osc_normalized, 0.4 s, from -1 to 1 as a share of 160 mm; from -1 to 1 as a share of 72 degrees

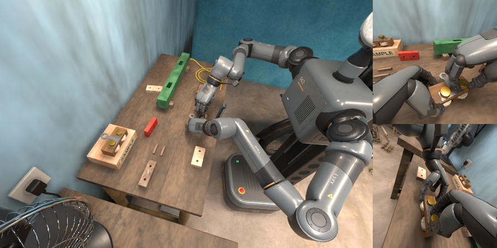R 516 -31 56, -1 -1 -100, 64 77 -1, 15, tips 16 31 124, 25 63 125, 6 64 125, -13 41 61. L 535 41 29, -20 -54 -82, -98 16 14, 43, tips 17 -17 123, 26 -77 125, 6 -77 125, -14 -43 56. Base. Camera 608 555 674, -1 -62 -78, -100 -6 6

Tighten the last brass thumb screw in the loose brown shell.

[0.005, 0.005, 0.000, -0.002, -0.006, -0.640, 0.96, -0.014, -0.115, 0.034, 0.006, 0.052, 0.013, 0.000, 0.064, 0.024, 0.000, 0.000, 0.007, 0.000, 0.000, 0.000, 0.000, 0.000, 0.000, 0.41, 0.000, 0.000, 0.000, 0.000, 0.000, 0.000, 0.000, 0.000, 0.000, 0.000, 0.000, 0.000, 0.000, 0.000, 0.000]
